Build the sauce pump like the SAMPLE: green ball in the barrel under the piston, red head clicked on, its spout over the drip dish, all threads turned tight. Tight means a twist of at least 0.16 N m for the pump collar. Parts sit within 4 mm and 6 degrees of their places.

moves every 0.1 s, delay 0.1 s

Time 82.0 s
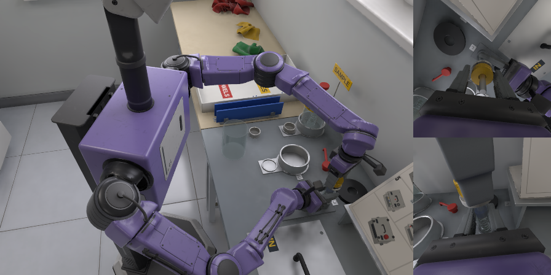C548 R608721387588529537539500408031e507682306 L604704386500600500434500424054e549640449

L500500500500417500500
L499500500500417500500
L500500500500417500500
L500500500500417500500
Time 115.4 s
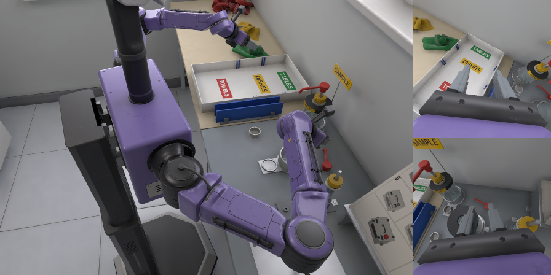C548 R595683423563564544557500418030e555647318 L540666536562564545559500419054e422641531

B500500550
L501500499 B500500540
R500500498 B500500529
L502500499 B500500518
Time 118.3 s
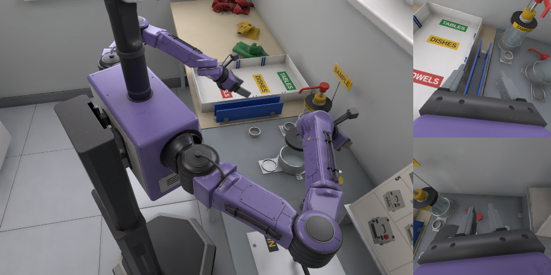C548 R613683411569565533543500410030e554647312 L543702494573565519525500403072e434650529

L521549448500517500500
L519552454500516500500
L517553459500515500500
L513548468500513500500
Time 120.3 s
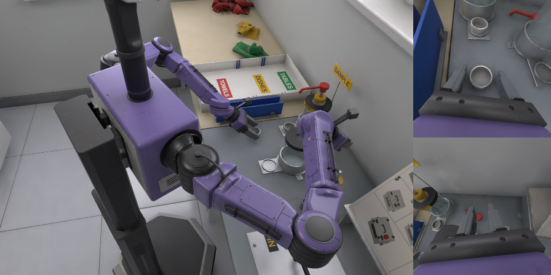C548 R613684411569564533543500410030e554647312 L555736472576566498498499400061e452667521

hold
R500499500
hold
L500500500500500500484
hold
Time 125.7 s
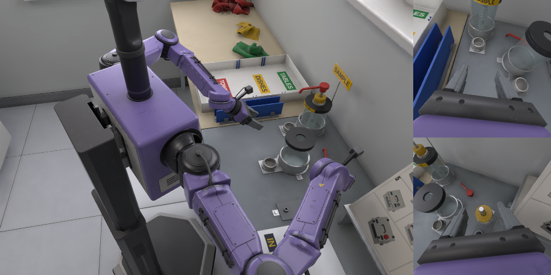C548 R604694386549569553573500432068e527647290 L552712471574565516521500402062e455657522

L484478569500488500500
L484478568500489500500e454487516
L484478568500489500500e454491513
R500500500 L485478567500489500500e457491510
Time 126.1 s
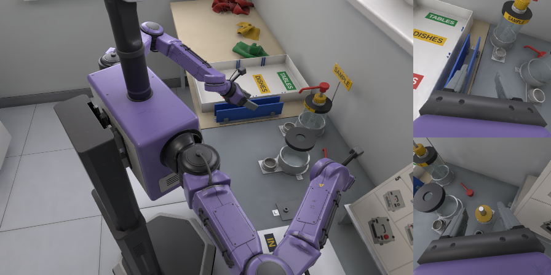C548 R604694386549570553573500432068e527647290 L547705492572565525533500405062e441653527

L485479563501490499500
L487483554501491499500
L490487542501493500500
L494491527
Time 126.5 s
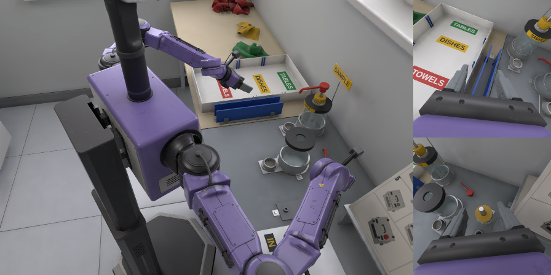C548 R604694386549569553573500432068e527647290 L542700510570564532542500409062e430650529

hold
L499498506500499500500
hold
hold
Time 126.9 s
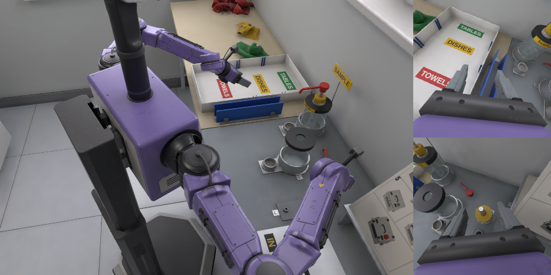C548 R604694386549570552573500432068e527647290 L542698514569564533544500410062e428650529

hold
R501511502
R503520504
R505526505
R505523505
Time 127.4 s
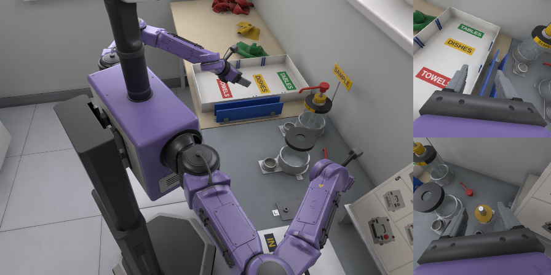C548 R605697386549570552573500432068e529647291 L542698514569564534544500410062e428650529

R503516503
R501508502
hold
R500500500500500499488
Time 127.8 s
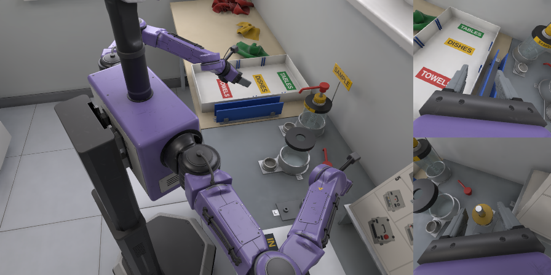C548 R606702387549570552573500432068e530648292 L542698514569564534544500410062e428650529

hold
hold
R500500500500500500500
hold
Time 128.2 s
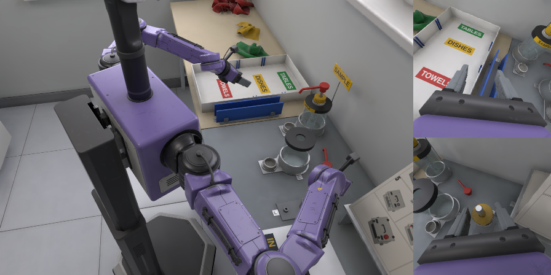C548 R606702387550569552573500432056e530648292 L542698514569564533544500410062e428650529

R500500500500500500483
hold
hold
hold
R500500500500500500494
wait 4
R500500501
hold
hold
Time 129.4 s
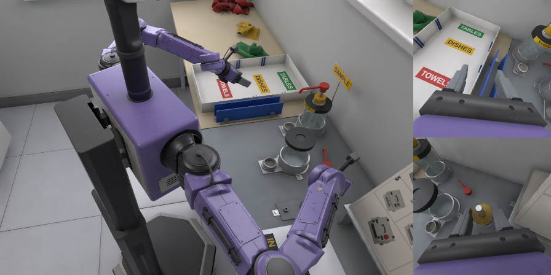C548 R606702387549569552573500432044e530648292 L542698514569564533544500410062e428650529

hold
R500488500
R500475501
R500460502e497496497
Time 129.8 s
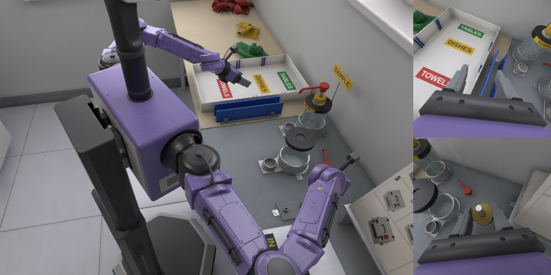C548 R606700387549569552573500431044e530648292 L542699514569564533544500410062e428650529

R498451504e499496499
R496443510e504496501
R493438517e510498505
R489438529e520498511
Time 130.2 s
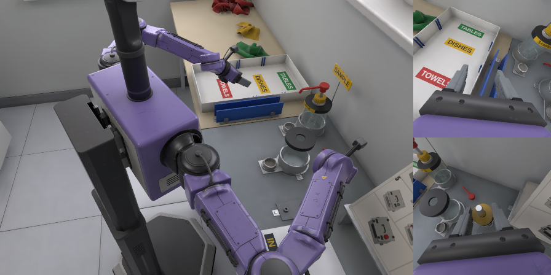C548 R605684390549570552573500431044e530646292 L542698514569564534544500410062e428649529

R485443540
R481454551
R478463559
R477470564
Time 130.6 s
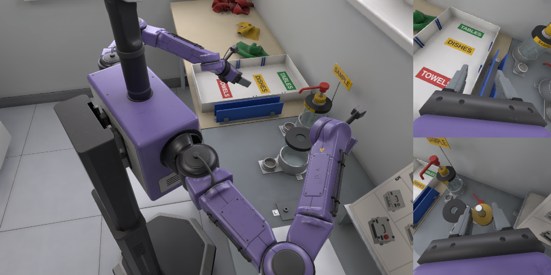C548 R600668404549570552573500432044e541645299 L542698514569564534544500410062e428649529

R476474566e548493547
R476479565e545493553
R476486563e540494554
R479496553
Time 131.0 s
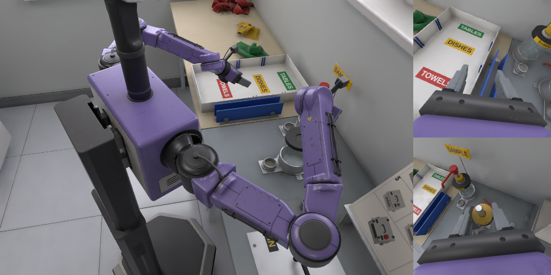C548 R592661424549570552573500431044e555642314 L542698514569564534544500410062e428649529

R484505541
R490508525
hold
R498503504
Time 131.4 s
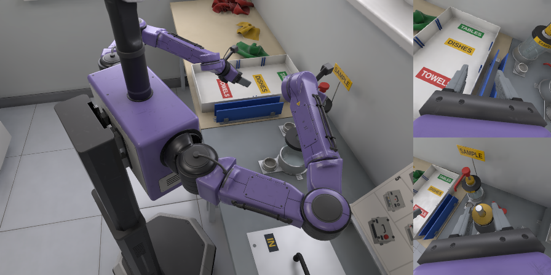C548 R588663435549569552573500431044e561642324 L542699514569564533544500410062e428649529

hold
hold
hold
R499505500
R499511499
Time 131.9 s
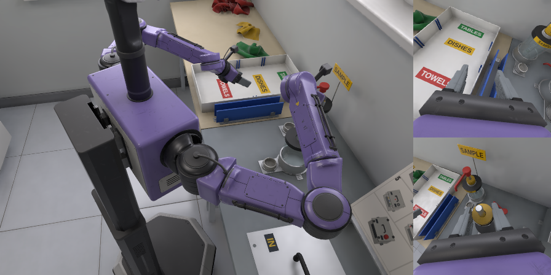C548 R588663435549569552573500432044e561642324 L542698514569564533544500410062e428649529

R499515498
R499515499
R499511499
hold
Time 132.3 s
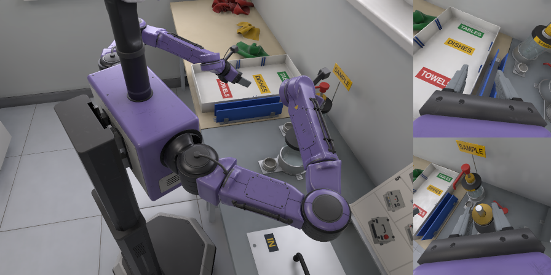C548 R588667435549569552573500432044e561643323 L542698514569564533544500410062e428649529

hold
R500500500
hold
hold
R500510500
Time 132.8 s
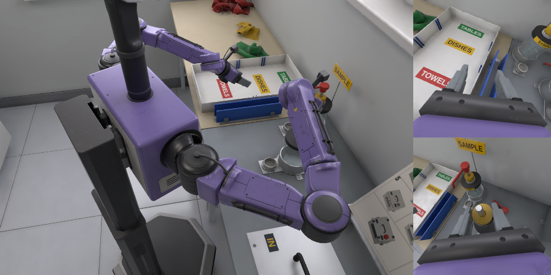C548 R588668435549569552573500432044e561643323 L542698514569564533544500410062e428649529

R500523500
R500537500
R500545500
R499551499
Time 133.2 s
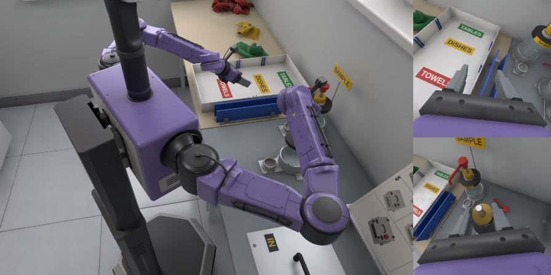C548 R588678435549569552573500431044e560646322 L542698514569564533544500410062e428649529

R499551499
R499545500
R499536500
R499526500
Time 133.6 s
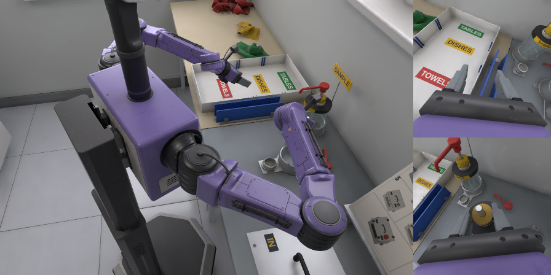C548 R588692435549569552573500432044e560650322 L542698514569564533544500410062e428649529

R499519499
R499512499
hold
R500501500
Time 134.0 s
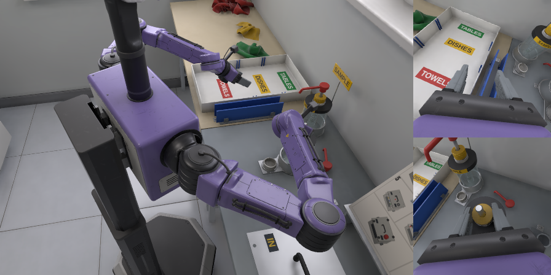C548 R588697435549569553573500432044e560651322 L542698514569564533544500410062e428649529

R500501500
hold
hold
R500500500
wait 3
R500500500500500500516
hold
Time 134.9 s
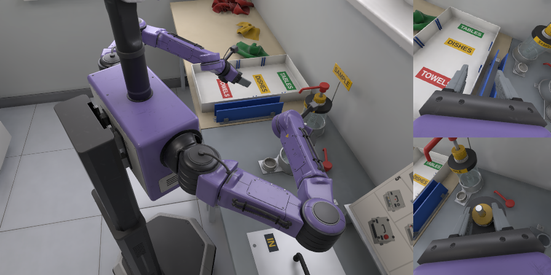C548 R588697435549569552573500432059e560651322 L542698514569564533544500410062e428649529

hold
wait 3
R498489498
R496477496500500500503
R499462495499500501500
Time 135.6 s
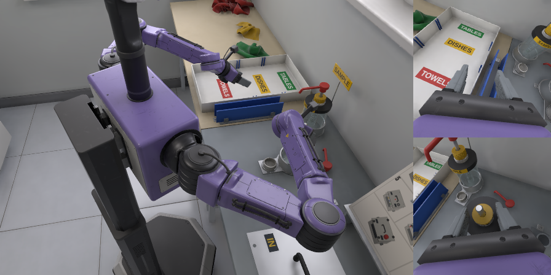C548 R588695434549569553573500432063e560650322 L542698514569564533544500410062e428649529

R503454497497500502500
R512446501495500504500
R519441506494500506500
R524437508493500507500
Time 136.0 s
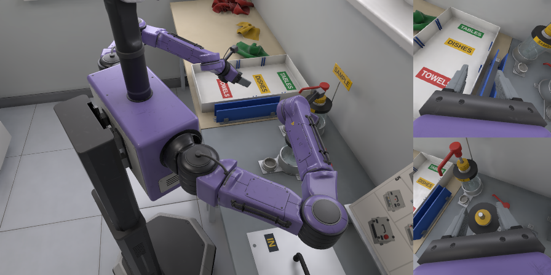C548 R590679434547573549573499431063e561645323 L542698514569564534544500410062e428649529

R526435510493500507500
R526435509492500508500e511473535
R528437510491500508500
R534450509489500511500
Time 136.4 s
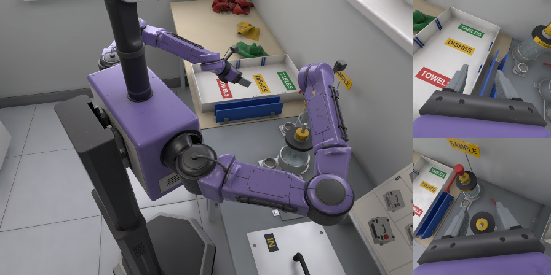C548 R599659437541581543573500431063e564636333 L542698514569564534544500410062e428649529

R539467509487500513500
R539500506486500513500
R535530503487500512500
R528555499489500510500
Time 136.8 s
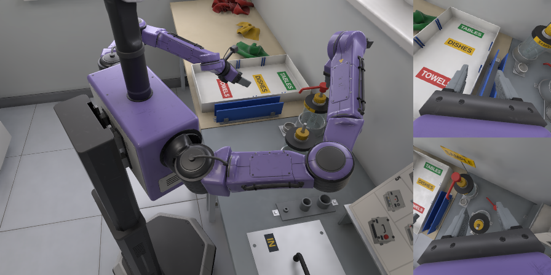C548 R610655439529591531573500432063e566630348 L542699514569564534544500410062e428649529

R522567497491500509500
R518571496492500507500
R515572496492501507500
R514572496492501507500
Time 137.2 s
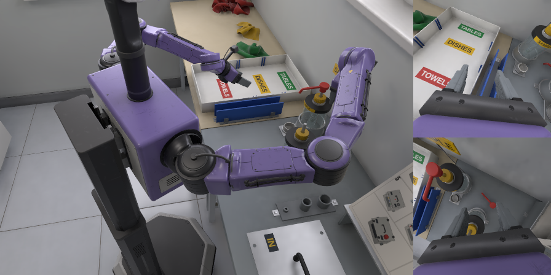C548 R617676439520596521573500432063e568636353 L542698514569564534544500410062e428649529

R514572496492501507500
R513572494493500507500
R510572491493500507500
R506572487493500507500e499531514
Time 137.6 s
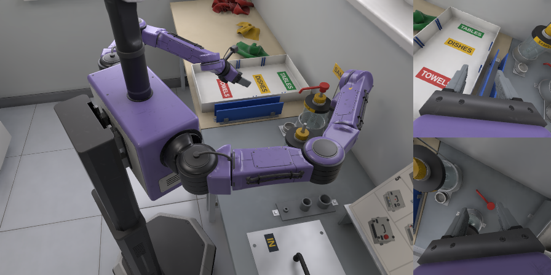C548 R621699437512598513573500431063e568643360 L542698514569564534544500410062e428649529

R501571483492500507500e498531512
R496568478492500507500
R492563475492500507500
R490553475494500505500
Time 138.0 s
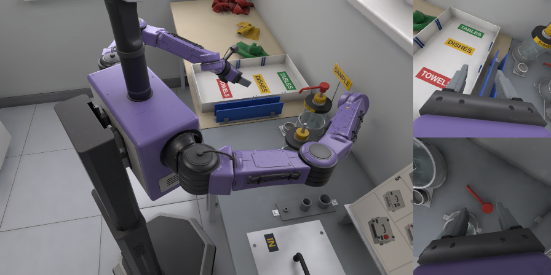C548 R621720431504600504573500431063e568653363 L542698514569564534544500410062e428649529

R490540479495500504500
R493524486
R496512493
R498505497
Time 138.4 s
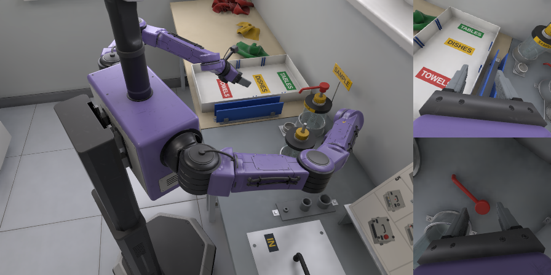C548 R618731426501600500573500431063e567657361 L542698514569564534544500410062e428649529

hold
hold
hold
R500509500
R500518500
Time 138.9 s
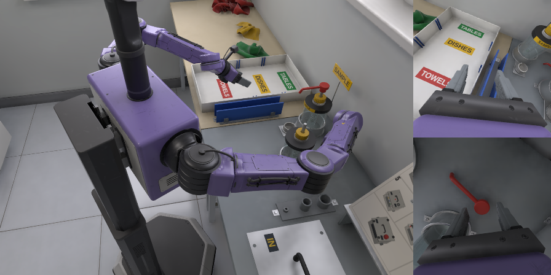C548 R618731425500600500573500431063e567657361 L542698514569564533544500410062e428649529

R500523500
R500521500
R500514500
hold
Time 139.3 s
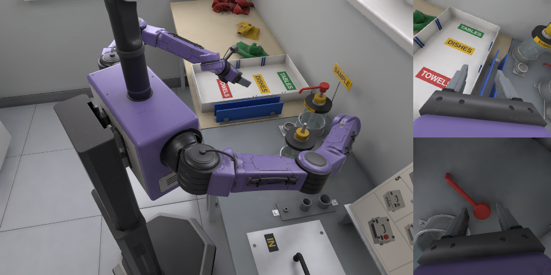C548 R618738425500600500573500431063e567660363 L542698514569564533544500410062e428649529

hold
R499500500500500500486
hold
hold
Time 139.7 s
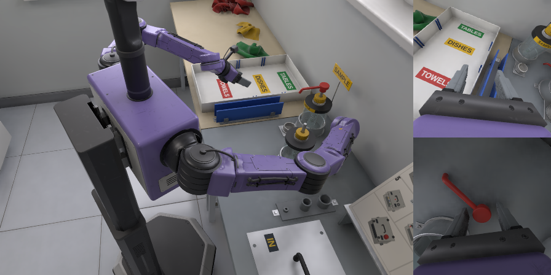C548 R618739425500600500573500431050e567660363 L542698514569564533544500410062e428649529

R500500500
R500500500500500500460
R500500500500500500460
R500500500500500500490
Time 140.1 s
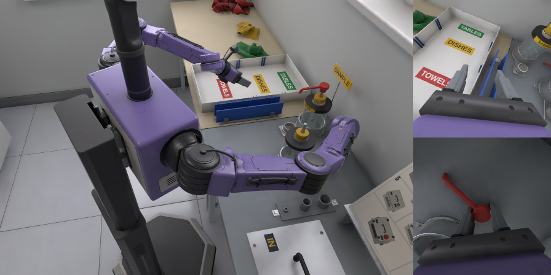C548 R618739425500600500573500431036e567660363 L542698514569564533544500410062e428649529

R500500500500500500490
R500500500500500500490
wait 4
R500488498500497500500
R501476495500493500500
R503459486500484500500
R505448478500474501500
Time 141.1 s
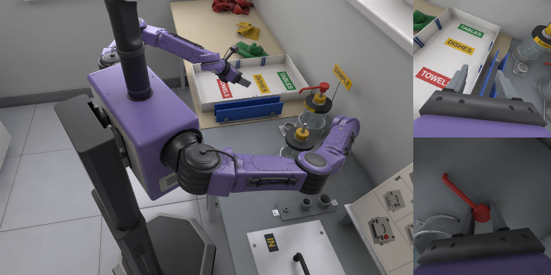C548 R618735425501600500575500434036e567657360 L542699514569564533544500410062e428649529

R505441472500466501500
R504437471500462501500
R500434474500460501500
R495432479500459501500
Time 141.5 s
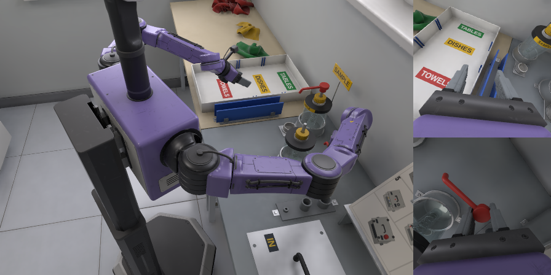C548 R620717417500600501593500464036e568647350 L542698514569564533544500410062e428649529

R488431487500458501500e496471478
R482431494500458501500e495471483
R476433501500458501500
R472435506500458501500
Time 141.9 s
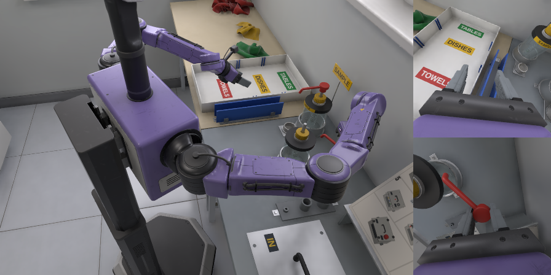C548 R616696413500600501600500508036e567638344 L542699514569564533544500410062e428649529

R468443512500458501500
R464452518500457501500
R460468525500456501500
R457481531500456501500
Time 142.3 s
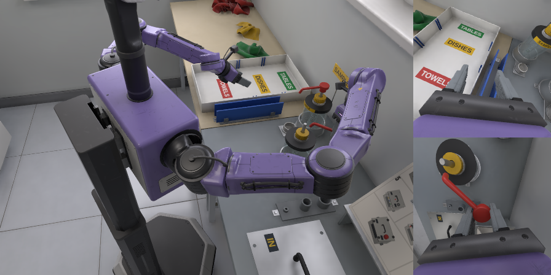C548 R606678416499600501586501552036e565629344 L542698514569564534544500410062e428649529

R455497536500457501500
R455508538501460501500
R461514534501467501500
R470514527501475500500
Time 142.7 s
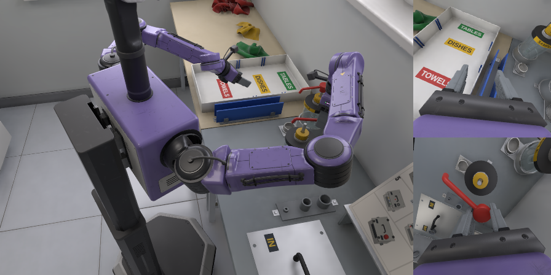C548 R593677427498600500554501584036e566628349 L542698514569564534544500410062e428649529

R481510517500484500500
R490505509
hold
R499501501
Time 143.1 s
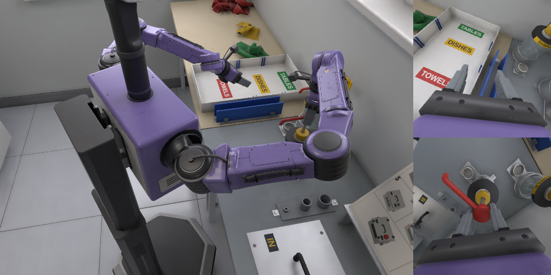C548 R586680433498600500538501593036e566628352 L542698514569564533544500410062e428649529

hold
R500500500
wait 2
R500505500
R500511500500501500500
R500515500
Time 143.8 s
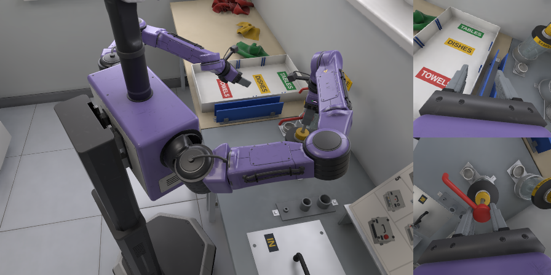C548 R586681433498600500537501593036e566628352 L542698514569564533544500410062e428649529

R500515500
R500510500
hold
hold
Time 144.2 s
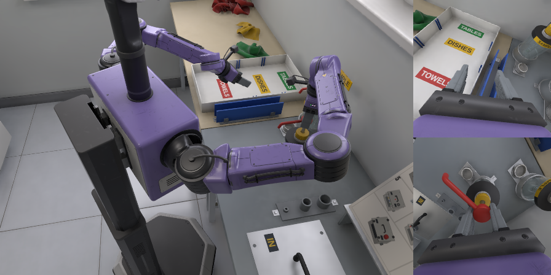C548 R586684433498600500538501592036e566630352 L542698514569564534544500410062e428649529

hold
R500503500
hold
R500505500
R500509500
R500513500
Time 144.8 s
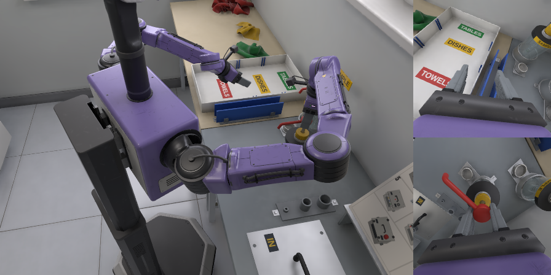C548 R586685433498600500538501592036e566630352 L542698514569564534544500410062e428649529

R500517500500500501500e503512501
R500518500
hold
hold
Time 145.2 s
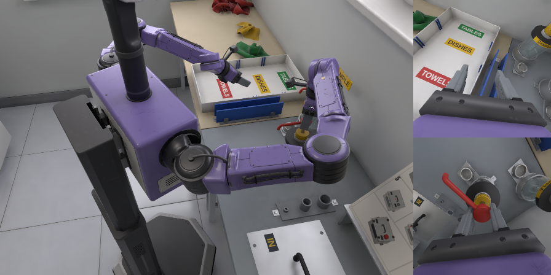C548 R586686433498600500538500592036e567632352 L541698514569564534544500410062e428649529

hold
hold
R501509500
R501504500
R501500500
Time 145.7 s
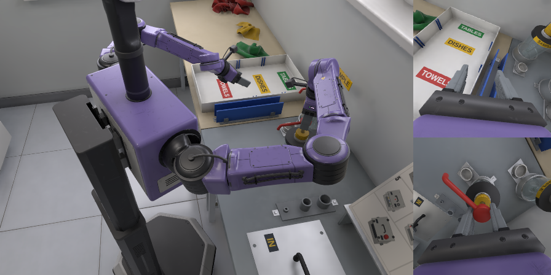C548 R586686433498600501538500592036e567632352 L541698514569564534544500410062e428649529

R500496500
R500495500
hold
hold
